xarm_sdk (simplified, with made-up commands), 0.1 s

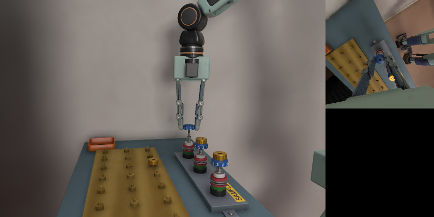R 360 -275 972, 0 0 -100, -97 26 0, 32. Base. Camera 568 377 1125, -19 -97 -17, -98 20 1
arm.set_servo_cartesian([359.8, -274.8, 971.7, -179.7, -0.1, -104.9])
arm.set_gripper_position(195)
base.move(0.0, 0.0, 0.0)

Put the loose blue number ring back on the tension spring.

arm.set_servo_cartesian([359.8, -274.8, 969.1, -179.7, -0.2, -104.9])
arm.set_gripper_position(169)
base.move(-0.1, 0.0, 0.0)
